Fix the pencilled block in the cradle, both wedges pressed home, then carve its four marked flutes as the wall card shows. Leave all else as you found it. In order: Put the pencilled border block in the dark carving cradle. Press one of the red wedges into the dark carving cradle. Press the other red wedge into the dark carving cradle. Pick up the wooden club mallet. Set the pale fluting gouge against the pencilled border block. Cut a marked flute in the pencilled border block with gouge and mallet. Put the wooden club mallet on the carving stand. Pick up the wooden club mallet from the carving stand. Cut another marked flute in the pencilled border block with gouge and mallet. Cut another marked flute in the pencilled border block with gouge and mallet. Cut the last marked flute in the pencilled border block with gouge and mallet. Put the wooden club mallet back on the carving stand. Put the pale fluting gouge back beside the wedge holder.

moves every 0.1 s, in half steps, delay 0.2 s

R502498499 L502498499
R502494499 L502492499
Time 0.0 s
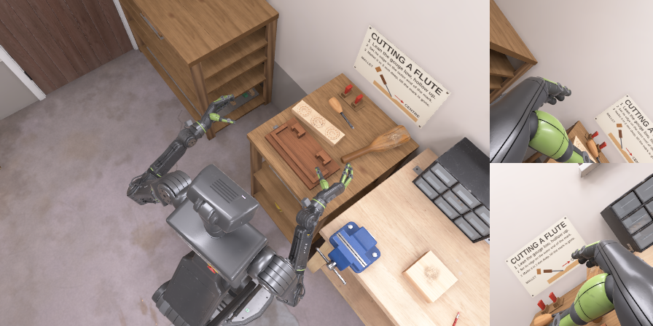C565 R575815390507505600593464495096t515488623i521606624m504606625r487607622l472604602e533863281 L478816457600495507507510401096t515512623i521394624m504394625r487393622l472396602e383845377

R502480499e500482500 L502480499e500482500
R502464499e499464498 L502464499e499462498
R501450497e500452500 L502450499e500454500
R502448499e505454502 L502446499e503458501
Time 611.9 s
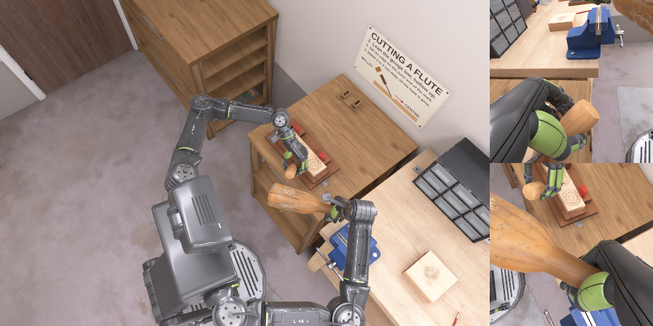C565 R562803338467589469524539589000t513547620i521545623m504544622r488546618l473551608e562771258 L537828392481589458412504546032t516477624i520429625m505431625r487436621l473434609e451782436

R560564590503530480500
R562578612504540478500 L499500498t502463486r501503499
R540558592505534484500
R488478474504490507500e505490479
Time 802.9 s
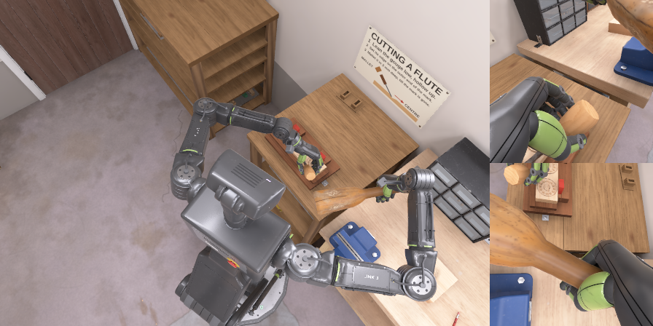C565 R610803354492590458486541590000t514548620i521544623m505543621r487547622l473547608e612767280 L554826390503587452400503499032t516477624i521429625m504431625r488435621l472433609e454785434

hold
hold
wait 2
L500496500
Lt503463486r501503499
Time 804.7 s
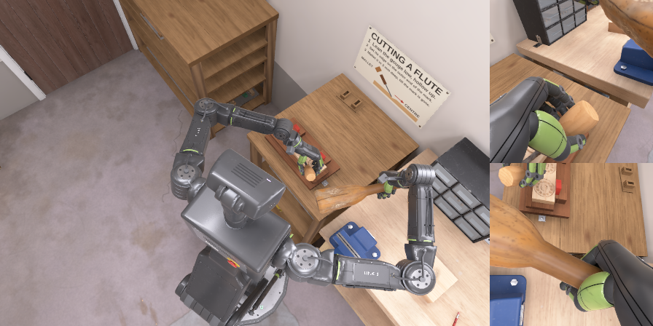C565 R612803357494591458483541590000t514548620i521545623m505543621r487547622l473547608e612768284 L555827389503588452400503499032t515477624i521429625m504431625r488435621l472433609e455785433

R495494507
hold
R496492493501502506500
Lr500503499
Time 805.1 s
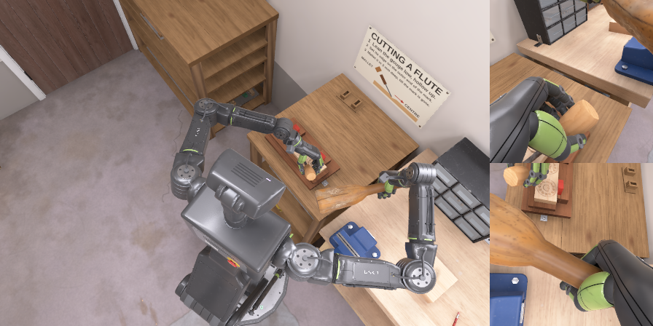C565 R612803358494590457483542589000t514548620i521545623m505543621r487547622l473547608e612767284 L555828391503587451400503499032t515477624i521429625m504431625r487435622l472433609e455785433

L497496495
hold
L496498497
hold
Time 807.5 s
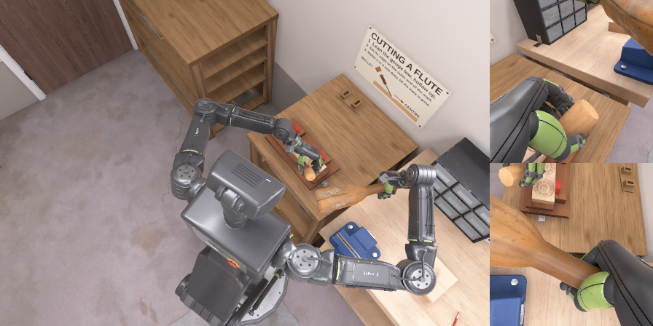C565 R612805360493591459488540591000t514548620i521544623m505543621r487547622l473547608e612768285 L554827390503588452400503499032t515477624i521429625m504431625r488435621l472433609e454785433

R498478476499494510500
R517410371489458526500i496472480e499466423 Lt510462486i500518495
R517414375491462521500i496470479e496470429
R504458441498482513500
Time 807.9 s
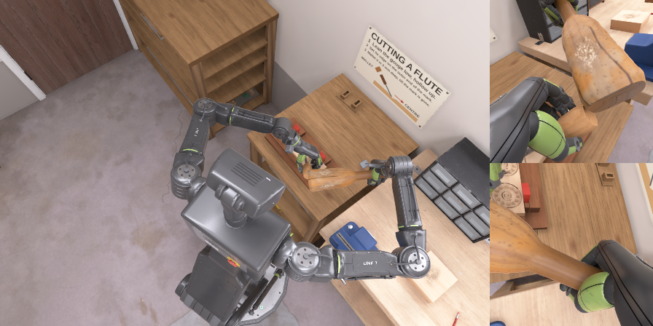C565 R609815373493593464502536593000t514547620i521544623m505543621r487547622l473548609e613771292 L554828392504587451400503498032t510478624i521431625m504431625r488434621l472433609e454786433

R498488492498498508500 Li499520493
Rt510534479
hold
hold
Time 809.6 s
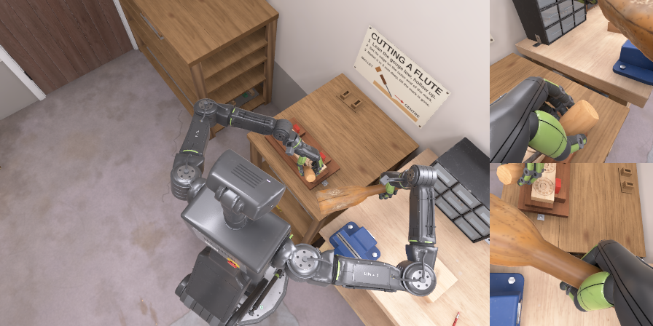C565 R614804359496591459484540590000t514548620i521544623m505543621r487547622l473547608e612767284 L554828389503587452400503499032t515477624i521429625m504431625r488435621l472433609e454786433

R542494573513494473500
R543494575514492472500
R543494575513492473500
R544494574513492473500e495498550
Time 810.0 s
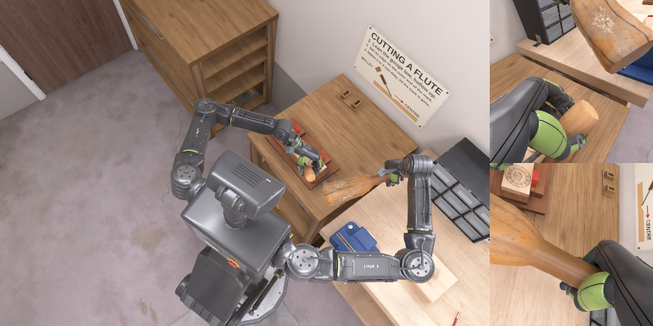C565 R623804372516593467487535593000t514548620i521544623m505543621r487547622l473547608e613767293 L554828390503587452400503499032t515477624i521429625m504431625r487435621l472433609e454786433

R545494576513492470500e494498548
R545494576515492469500e494500548
R541496571514492472500e492502545
R530496564514492472500
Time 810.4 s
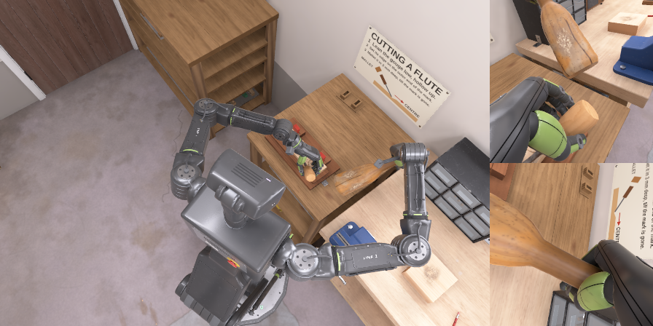C565 R634804389540589478489529595000t514548620i521544623m505543621r487547622l473547608e612766303 L554828389503587452400503499032t515477624i521429625m504431625r487435621l472433609e455785433

R516496551513492470500
R494498531512492471500
R473500510511492474500
R457500496512492475500
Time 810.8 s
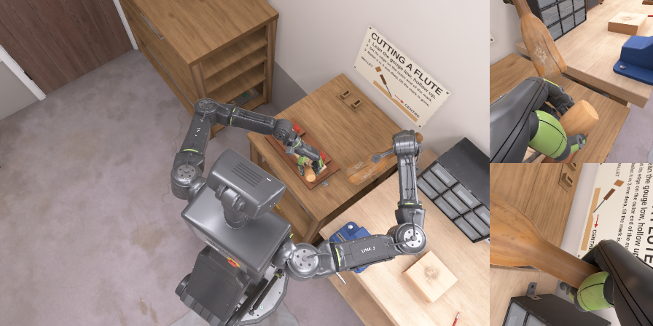C565 R642805404561579489489521597000t514548620i521544623m505543621r487547622l473547608e611768310 L554828390503587452400503499032t515477624i521429625m504431625r487435621l472433609e455785433

R449500489512494475500
R450502488511494478500
R456500490508494482500
R468500492505496488500
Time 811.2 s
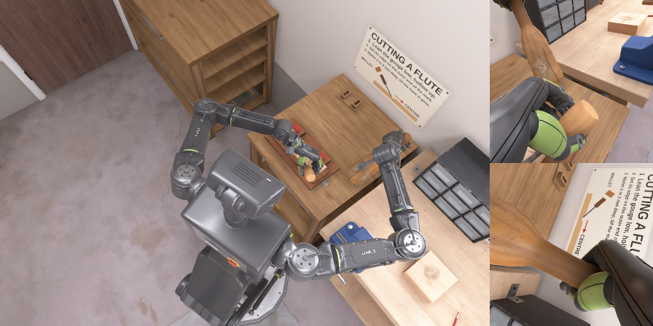C565 R636805405577564500488515598000t514548620i521544623m505543621r487547622l473547608e612771306 L554828389503587452400503499032t515477624i521429625m504431625r487435621l472433609e455785433

R479496495503498494500
R487496498
R492494498498500501500
hold
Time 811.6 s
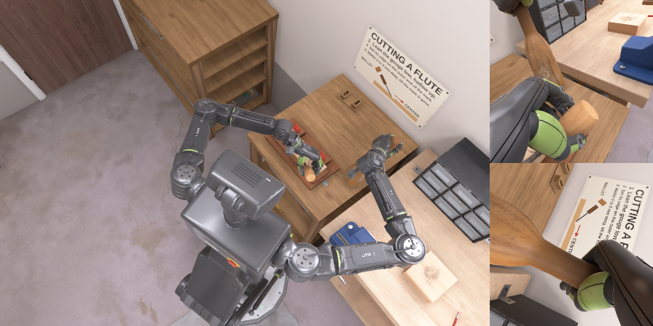C565 R630806403584554506486511598000t514548620i521544623m505543621r487547622l473547608e612773303 L554828389503587452400503499032t515477624i521429625m504431625r487435621l472433609e455785433

hold
R496494500
R496494500499500503500
R496496500
R496502497
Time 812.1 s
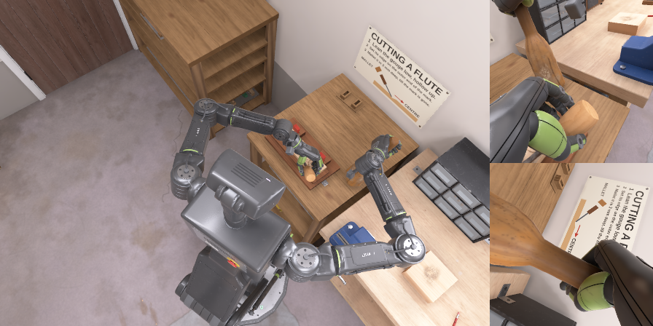C565 R629806403585553505487511598000t514548620i521544623m505543621r487547622l473547608e612773303 L554828389503587452400503499032t515477624i521429625m504431625r487435621l472433609e455785433

R496506497499500498500t505518491i497483491m500496498
Rt501500500i500499500m500499500
Rt500498500i500502500m500502500r500502500l500502500
R497504499t500496500i500503499m500504500r500505500l499504500
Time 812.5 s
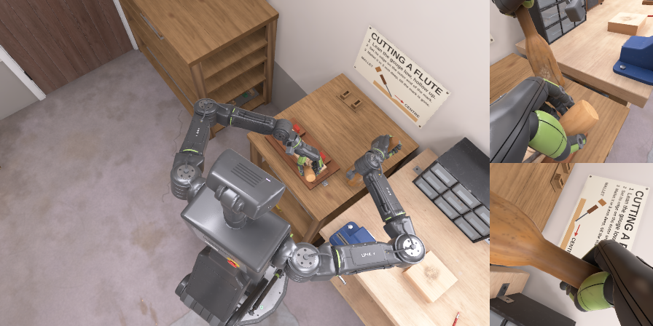C565 R629806403586551506487511599000t514548620i521545624m504543621r487547622l473547608e612774303 L554828389503588452400503499032t515477624i521429625m504431625r487435621l472433609e455785433

Rt500489502i500508499m500512502r500512500l499514501
Rt501483504i499514499m500512503l499511501
R497500499500500500500t500476505i500514501m499514504r500510500l501510500
Rt499479505i499506502m499512504l501505500
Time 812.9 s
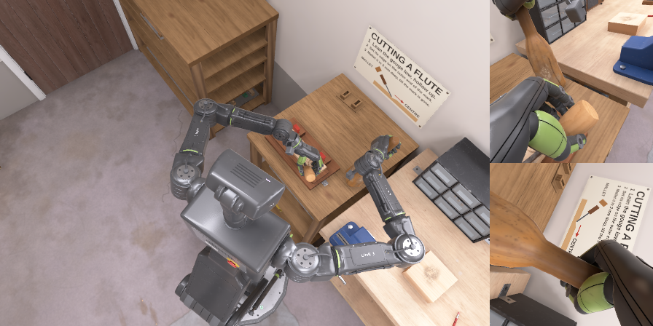C565 R629807403585552505487512598000t515547618i522553624m504546620r487555621l472557609e612774303 L554828389503587452400503499032t515477624i521429625m504431625r487435621l472433609e455785433

R495502498498500501500t499493502m500507502
R490512494496500502500t500505501i499499500l500502500
R486522491494500501500t500508500l500501500
R484528491492500502500
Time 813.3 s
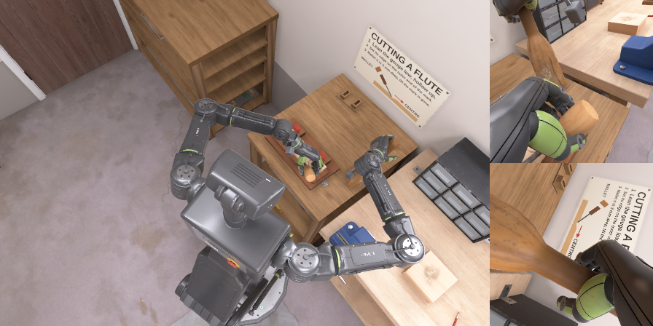C565 R629808403585553505486512598023t514524625i521562626m504561625r487562622l473563609e612774303 L554828389503587452400503499032t515477624i521429625m504431625r487435621l472433609e455785433

R483530493490498503500
R483530493490498503500
R486524494493500504500
R488514495496500502500
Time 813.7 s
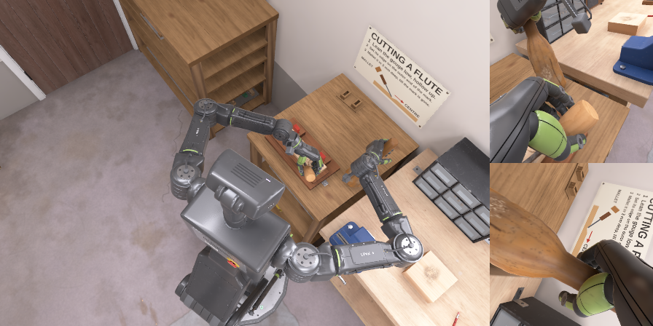C565 R626815401584554502485518597016t515531625i521562625m504562625r487562622l473564609e612776304 L554828389503587452400503499032t515477624i521429625m504431625r487435621l472433609e455785433

R494506497498500501500
hold
hold
hold
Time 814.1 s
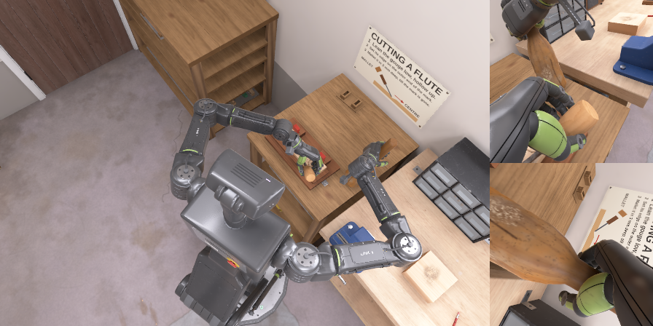C565 R624818400583556501485521597015t515531625i521562625m504562625r487562622l473564609e611777305 L554828389503587452400503499032t515477624i521429625m504431625r487435621l472433609e455785433

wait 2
R497496504e499494507 Lt502464486i500522493m500510497r500502500
R498496505e500490509
Re499496507
Lr501504499
Rt501501500
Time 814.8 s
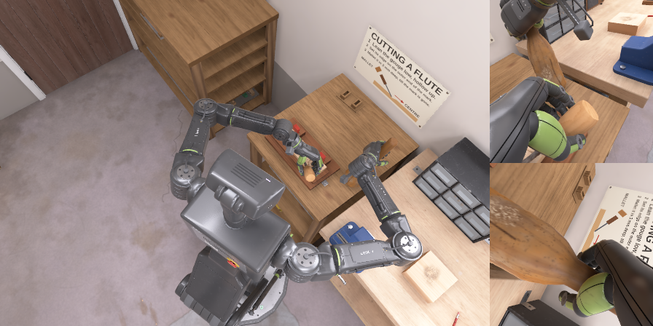C565 R624818401583556501485521597015t515531625i521562625m504562625r487562622l473564609e611776305 L554828389503588452400503499032t514477624i522429625m504431625r487434621l472433609e455785433

hold
R497498499i500496500m500495500r500495500l500496500
hold
Ri500495500m500495500r500495500l500495500 Lt505464487
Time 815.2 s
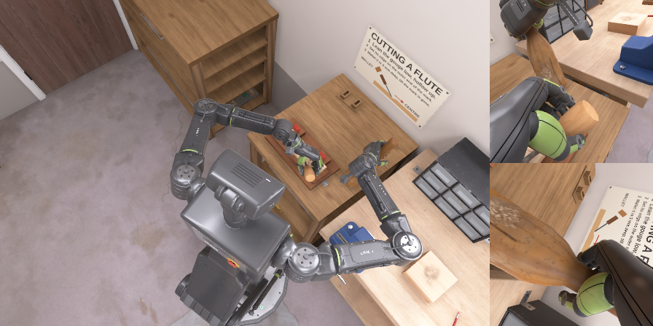C565 R624818401583556501485521597015t515532625i521562625m504562625r487562622l473564609e611776305 L554828389503588452400503499032t514477624i522429625m504430625r488434621l472433609e455785433

Ri500495500m500495500r500495500l500495500
Ri500495500m500495500r500495500l500495500
Ri500495500m500495500r500495500l500495500
Rt500506498i500498499m500499499r500495500l500495500
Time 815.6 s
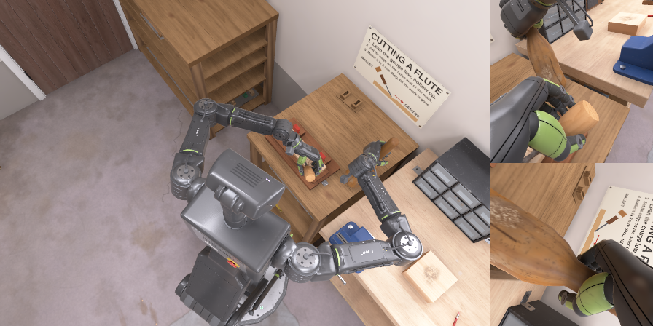C565 R624818401583556501485521597009t515532625i521556625m504555625r487556622l472558609e611776305 L554828389503588452400503499032t514477624i522429625m504431625r488434621l472433609e455785433

Rt502522492i499491495m500497497
Rt504537482i499483491m501493495
Rt507543471i498478486m501489493
Rt506533479i499479489m501492496
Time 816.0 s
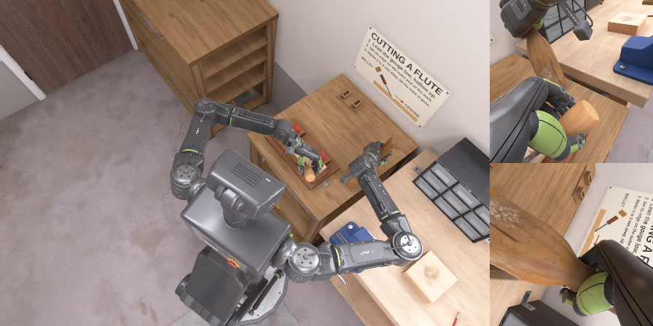C565 R624818401583556501485521597000t516539622i521550624m504551624r487550622l472552609e611776305 L554828389503588452400503499032t514477624i522429625m504431625r488434621l472433609e455785433

Rt505524485i500482491m500493497r500499500l500498500
Rt507533476i498476487m500490495
Rt507534474i498475485m500489494r500499500
Rt508535474i498473485m501489494r500498500l501499500
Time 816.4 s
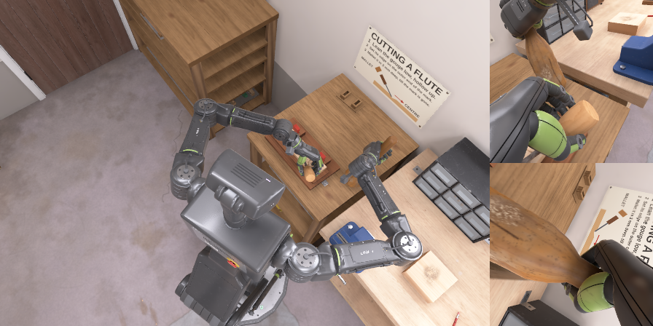C565 R624818401583556501485521597000t515547620i521552624m505549623r487549622l472551609e611776305 L554828389503588452400503499032t514477624i522429625m504431625r488434621l472433609e455785433

Rt508535476
hold
R497494499t508535475i497473485m501489494
R497490499i497472484m501488494
R504484500498502505500t508535474i497471484
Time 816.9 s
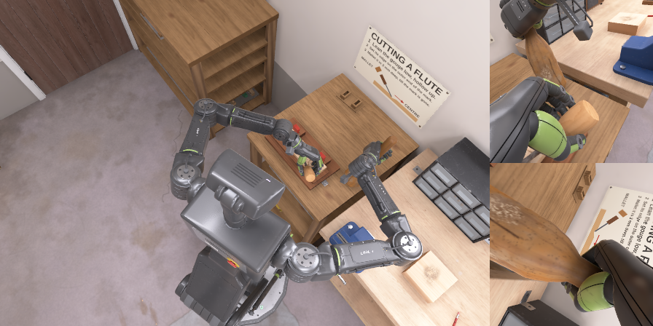C565 R625818401583556501485521597000t515548620i521552625m505548623r487547622l473549609e611776305 L554828389503588452400503499032t514477624i522429625m504431625r488434621l472433609e455785433

R515476503496504514500t508535474
R525472505492506523500i497470483
R530472504491508530500t508536474m502490494
R524472498490510533500
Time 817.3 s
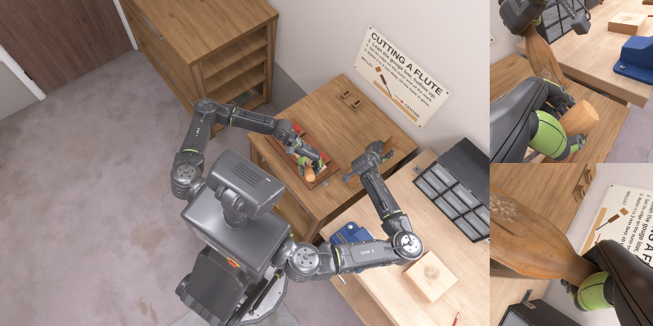C565 R627816401581559499486522596000t515549619i521552625m504546623r487547622l473549609e611775305 L554828390503587452400503499032t515477624i522429625m504431625r488434621l472433609e455785433

R512474484488510536500i497470483
R491476466487510539500
R468476445488510541500i497469482
R450474429488510541500 Lt505464486
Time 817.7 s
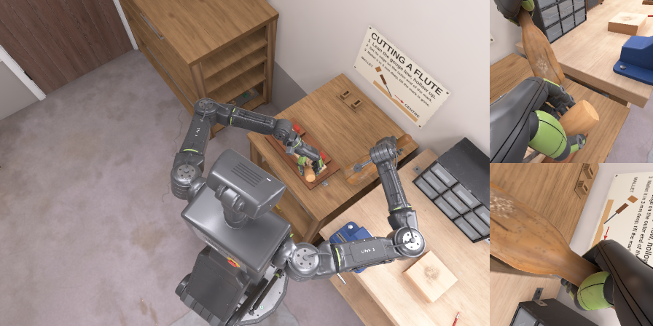C565 R632813400566574488487527595000t515549620i521552625m504545623r487547622l473549609e611771308 L554828390503587452400503499032t515477624i522429625m504431625r488434621l472433609e455785433

R443474419486510542500
R441478420485510540500e505488459
R442480422485512540500e503488460
R443480424485512540500e502494458
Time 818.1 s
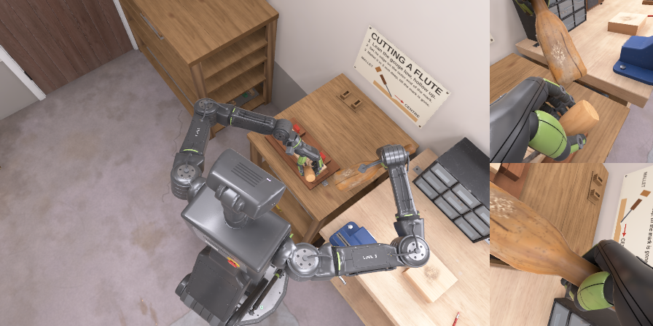C565 R623809386543587477486532594000t515549620i521552625m504545623r487547622l473549609e613768300 L554828389503588452400503499032t515477624i522429625m504431625r488435621l472433609e455785433

R442480422485512540500e501498456
R443482424487510539500e499500455
R446482429487510539500e499502455
R454484441488508533500e497502465
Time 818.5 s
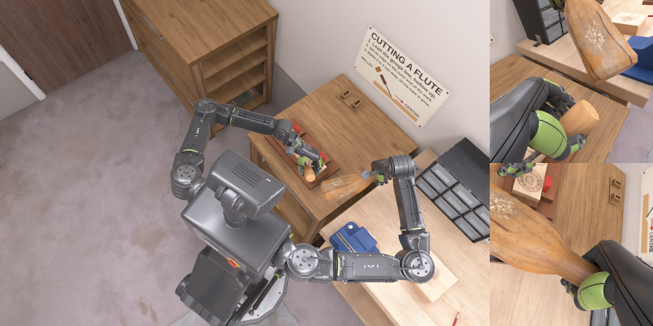C565 R611806369518592465484537591000t515549620i521552625m504545623r487547622l473549609e613767290 L554828390503587452400503499032t515477624i522429625m504431625r488435621l472433609e455785433

R467488456490506524500e497502474
R480492476494504514500
hold
hold
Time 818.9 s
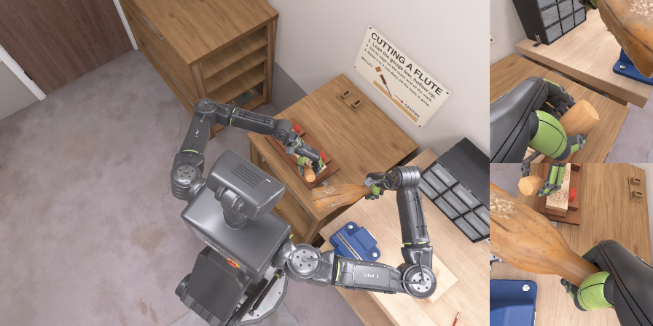C565 R601804356498591458481541589000t515549620i521552625m504545623r487547622l473549609e612767281 L554828389503588452400503499032t515477624i522429625m504431625r488435621l472433609e455785433

R496494500499502507500
hold
R497494499501500506500
Ri497468482
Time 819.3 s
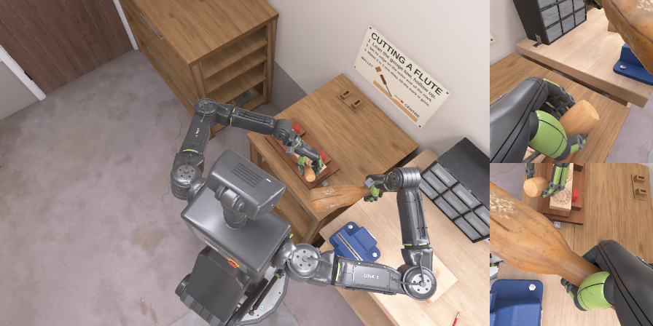C565 R600804355495590457481542589000t515549620i521552625m504545623r487547622l473549609e612767280 L554828390503587452400503499032t515477624i522429625m504431625r488435621l472433609e455785433

hold
hold
Rm502490494
R496494500501500506500
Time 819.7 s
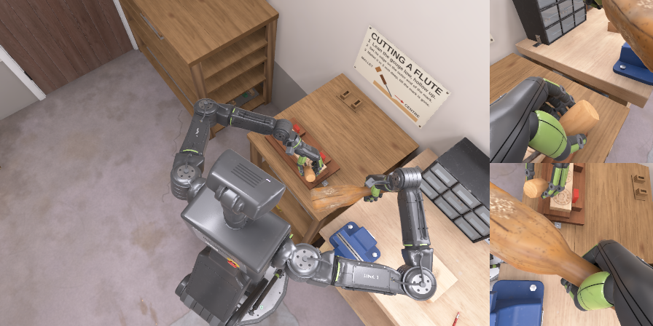C565 R600804355494590457481541589000t515549620i521552626m504545623r487547622l473549609e612767280 L554828389503588452400503499032t515477624i522429625m504431625r488435621l472433609e455785433

hold
R496494500500500504500
hold
hold
